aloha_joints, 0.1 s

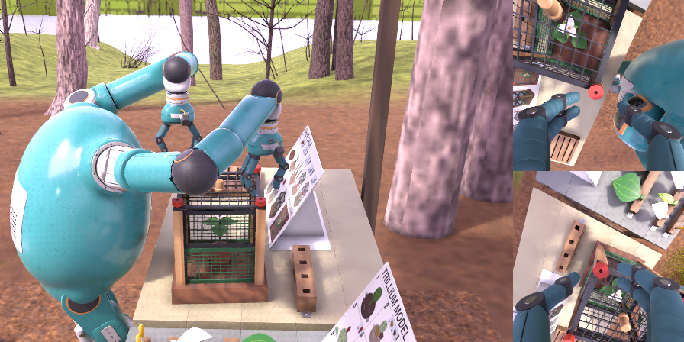R joints 82 106 -43 115 -64 106 36, 335 -392 340, 0 -1 -100, -100 -2 0, 53, tips 0 -35 146, 12 35 147, -12 34 147. L joints 122 21 -56 106 -65 99 -71, 220 -99 342, -1 -1 -100, -99 14 1, 53, tips 0 36 146, 12 -34 147, -12 -34 147. Torso joints 470. Base. Camera -314 -1575 974, 43 81 -40, 89 -46 2
[2.136, 0.360, -0.976, 1.853, -1.130, 1.730, -1.231, 0.42, 0.000, 0.036, 0.146, 0.012, -0.034, 0.147, -0.012, -0.034, 0.147, 1.430, 1.846, -0.754, 2.000, -1.111, 1.845, 0.621, 0.42, 0.000, -0.035, 0.146, 0.012, 0.035, 0.147, -0.012, 0.034, 0.147, 0.470, 0.000, 0.000, 0.000]

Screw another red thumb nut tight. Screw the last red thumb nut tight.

[2.181, 0.478, -0.967, 1.908, -1.032, 1.724, -1.255, 0.51, 0.000, 0.041, 0.146, 0.012, -0.040, 0.146, -0.012, -0.040, 0.147, 1.447, 1.872, -0.744, 1.895, -1.116, 1.918, 0.514, 0.51, 0.000, -0.041, 0.145, 0.012, 0.040, 0.146, -0.012, 0.040, 0.146, 0.470, 0.000, 0.000, 0.000]
